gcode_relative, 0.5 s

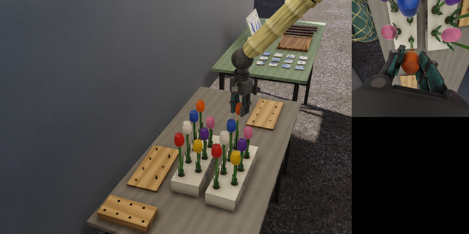R 704 -261 260, 0 0 -100, 91 -42 0, 36. Base. Camera 460 1028 1043, 33 -78 -53, -93 -36 -5

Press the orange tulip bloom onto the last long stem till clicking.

G91 G1 X3.9 Y8.9 Z-5.0 A0.0 B0.0 C0.0 S25.8
